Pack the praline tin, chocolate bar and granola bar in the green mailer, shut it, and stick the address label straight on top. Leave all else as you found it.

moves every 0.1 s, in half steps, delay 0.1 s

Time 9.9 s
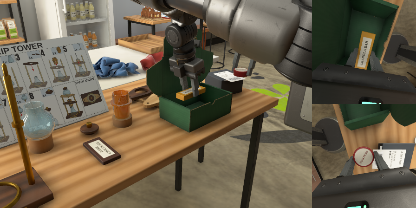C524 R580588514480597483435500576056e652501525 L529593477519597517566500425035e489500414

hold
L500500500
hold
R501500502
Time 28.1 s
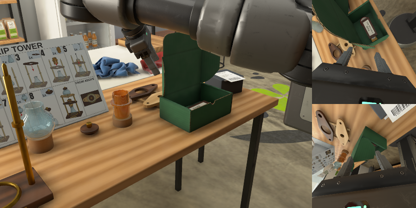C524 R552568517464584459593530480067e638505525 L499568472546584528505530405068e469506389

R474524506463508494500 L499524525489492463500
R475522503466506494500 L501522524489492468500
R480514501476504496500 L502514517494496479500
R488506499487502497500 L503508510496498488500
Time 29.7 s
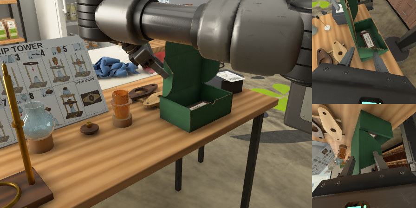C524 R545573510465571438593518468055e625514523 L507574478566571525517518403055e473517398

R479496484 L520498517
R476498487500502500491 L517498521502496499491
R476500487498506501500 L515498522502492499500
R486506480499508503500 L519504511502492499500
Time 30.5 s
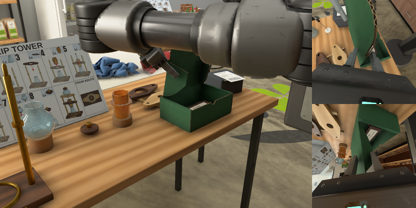C524 R542576502461570440591521465038e628520524 L515576479564571530521521404039e473522397

R522528473526500521500e572526511 L521528474524500522500e473528446
R522530476528500524500e569526508 L520530477528500524500e476526447
R519532480528500524500 L519532480529500523500e480524450
R516534483528500524500 L515534481529500523500e484532454
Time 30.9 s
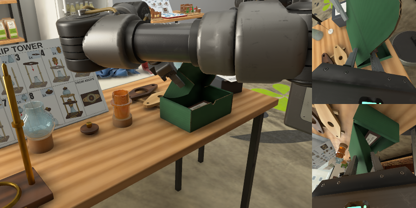C524 R546581497451573453587540470038e641525526 L519581474553574542517540410038e467528386

R513536487528500524500 L513536485528500524500
R512538488528500526500 L510538488528500526500
R509538491530500525500 L509538491528500526500
R504528496518504518512 L504528494521498512512
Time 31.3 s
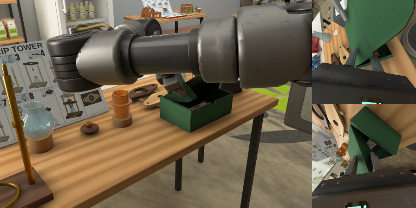C524 R549588494437571468578560480038e652532526 L522588471540571557508560420038e465534378

R499508503493508508500 L496508500507494492500
R496492506478510500521 L493494504498490479521
R497488504476512501500 L496490502496488478500
R502490499480512501509 L502492499498488479514
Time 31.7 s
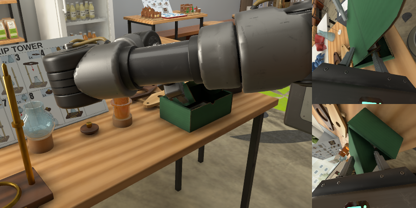C524 R549589495432566469573563474059e657536525 L522590471540566563515563424059e464540373

R505492497481512503500 L503490496499488480500
R505490497481512503510 L502490495499488480510
R505490497481512503500 L501490493500486482500
R506490499482514504509 L499490494500486482509
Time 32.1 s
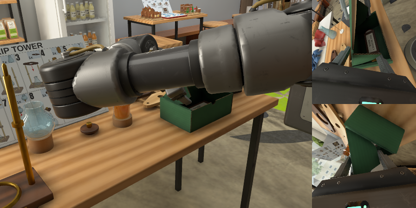C524 R550588494428561466570559459079e661538525 L522588470544561566530559425078e464543369

R508490498482514504500 L501488493502486481500
R509488500482514504505 L498488492502486481506
R507486501482514504500 L498488492502486481500
R508488503484514503506 L495488494501486484505
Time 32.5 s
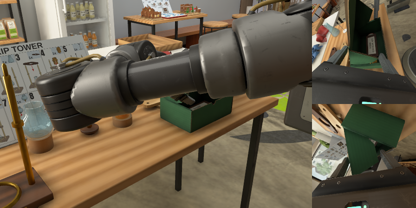C524 R551585494424555466563555446093e666540524 L522586469544555571545555430093e464546364

R508490503486512503500 L496490493499488485500
R506492504488510504500 L497492495501490488500
R505494502492508502500 L498494496501494493500
L498498496500496496500
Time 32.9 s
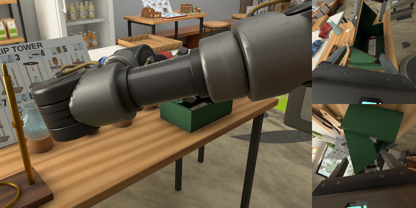C524 R553583495420550468557551436099e670542522 L521584468543551575555551434098e464548360

L499498498501498497500
R500502500498500501500
hold
R500500500
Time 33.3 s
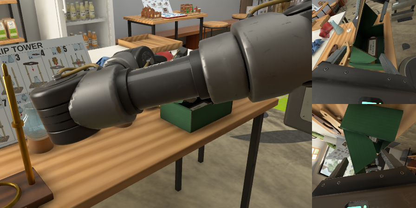C524 R553583495419550468557550434099e671542522 L521583467543550575557550435098e464549359

R500500500503500501486 L498498496498500501497
R498502501511498508500 L487486478492498502500
R499506503518498514474 L472468456483496502500e480444474
R498504505515498513500 L459450440475494503494e477416471
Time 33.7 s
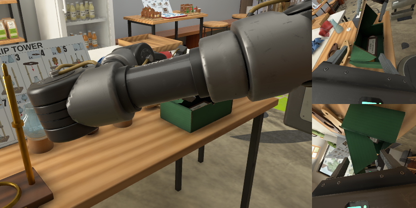C524 R553584495418548469555554437086e672543522 L519582465542552574557548434095e463547358

R497500504505500506488 L455436440469494504488
R499498503501500502500 L458424469467494505500
L467416505467494505494
L484418544467494505500
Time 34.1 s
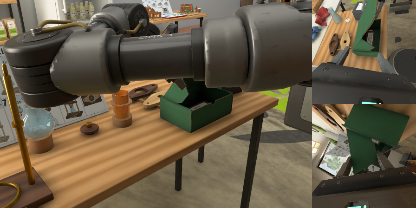C524 R552584495416546471553559440070e673544521 L511569456537567564559536428078e459530355

R501500502500500500495 L500430567467494505495
L517440583465492506500
L529452586465492506500
R500498500 L548464583468492507500e576416636
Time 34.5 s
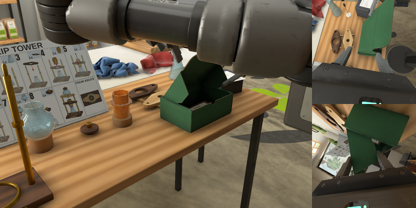C524 R552584496416546471553559439070e673544521 L511555469533581548562521424072e464511376

L562478576468494507500e591412627
L577494565470494506500e604416616
L583508555470492506500e609432603
L576514541478494504500
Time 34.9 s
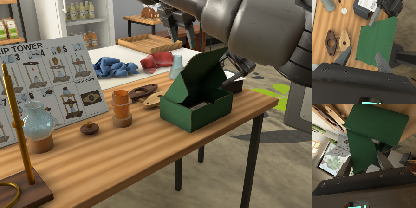C524 R552584496416546471553559439070e673544521 L524552484528591530564506424072e481494402

L561514528488496504500
L537512515496498500500
L519508506498500501500
hold
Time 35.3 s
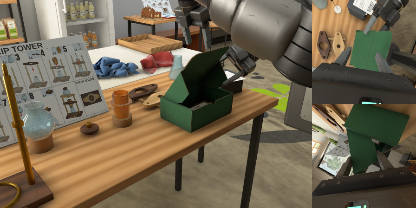C524 R552584496416546471553559439070e673544521 L535555489526594523566500425072e495490415

L504500500500500500500
hold
hold
hold
hold
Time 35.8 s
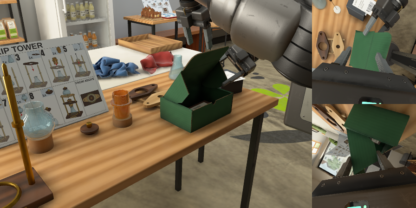C524 R552584496416546471553559439070e673544521 L536555490526594523566500425072e496490416

L511512486
L522526473
L526532472
L522530476
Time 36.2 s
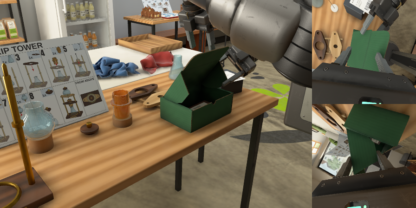C524 R552584496416546471553559439070e673544521 L538558486525594523566500425072e494492415

L518532482
L517538485
L513542487
L510544488
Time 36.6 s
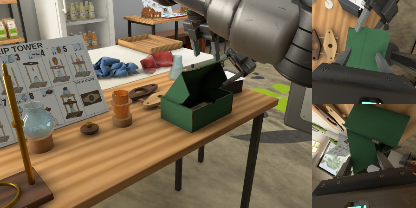C524 R552584496416546471553560440070e673544521 L541564483526594523566500425072e492497415

L505544493
L503544496
L497542504497500499500
L491540509496500497500
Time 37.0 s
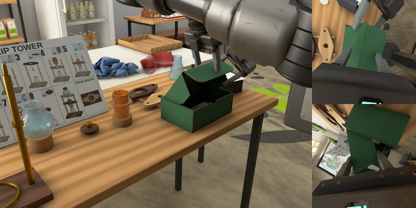C524 R552584496416546471553560440070e673544521 L542572482526594523566500425072e491502415

L487536513496500496500
L485532514493500495500
L483528515490500494500
L482524513488500490500
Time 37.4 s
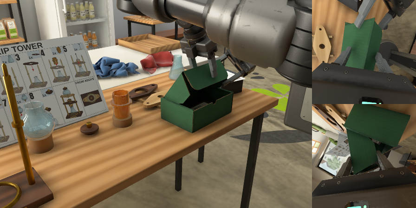C524 R552584496416546471553559440070e673544521 L540578485530594518566494426072e491507417

L487520509484500486500
R500500500500500500514 L492514502484500486500
L496508500488500490500
hold
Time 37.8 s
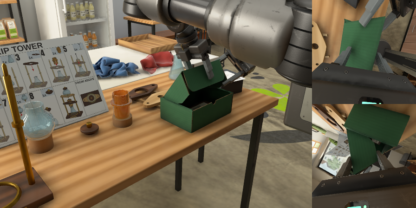C524 R552584496416546471553559440075e673544521 L538581486539592509565480427073e494510420

hold
R505498502500500500504 L499504498501500502500
R529480514 L502514495510500511500
R555464526502502499495 L506522490520500519500e474504479
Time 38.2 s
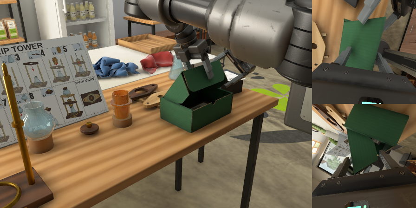C524 R553583496416546471553559440088e673544521 L538582486538592509565480427073e495510421

R562468536513510503500 L509528487526500525500
R553484536521518507483 L510530484526500525500
R545504540529522508500 L507530488527500522500
R538512546529524508484 L506530490527502522500
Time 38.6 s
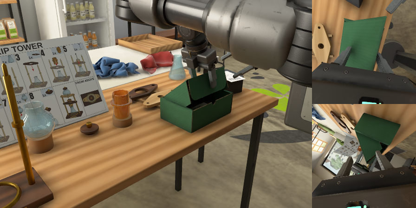C524 R565578503413546483546567442067e686539518 L540587483522594526567505426073e490511417

R536518547529524508500 L505532491525502523500
R534522546529524510484 L505532493521500521511
R535528543531524509500 L512522492504500504500
R534534541531526509495e526518480 L517514489484500486525
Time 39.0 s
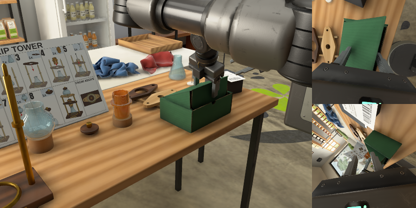C524 R572582512409541507533580450038e696539514 L541592482509590542564527428074e489514416

R533536535530526507500 L520512486475500477500
R534538532531526509500 L517514485477500480516
R536540527529526510500 L513514487481502485500
R538542523529526510500 L511514490485502487500
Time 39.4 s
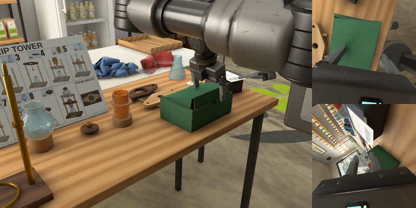C524 R578589519410532530521591464034e700544510 L545594479519594530567510426105e489517416

R538538519529526510500 L507514492
R537534515529524508500 L504514496496500496500
R524524508521516505500 L501512497496500497500
L502510499
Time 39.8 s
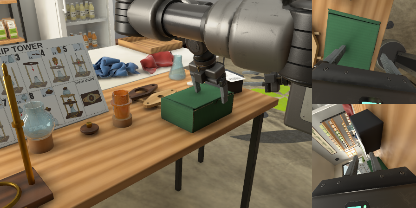C524 R586597523415520549511597480034e700556505 L546596478524594525567503425104e489519416

R500500500 L502508499
hold
hold
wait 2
R482502509 L495472503496500500491e504468503
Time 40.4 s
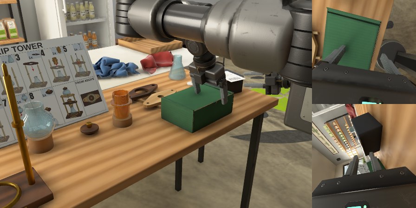C524 R587597523416518551510598482034e700559503 L546597478524594525567503426104e489520417

R467502519500500500488 L486444512493500504460
R463500520 L459428534488500512460
R474502515500500500467 L436438552480500519460
R487502509 L423442560478500522460e587418549
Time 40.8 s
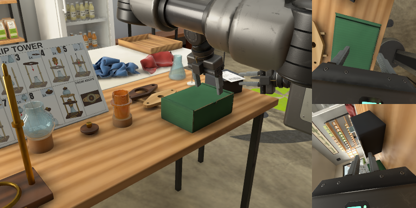C524 R582597526416518551510598482022e696561505 L542589481521596521567502425076e492511418

L430448557477498520460e603424550
L449462541486498516460e582446535
L473480522493498508468e547474519
L488496508497500504500e519490506
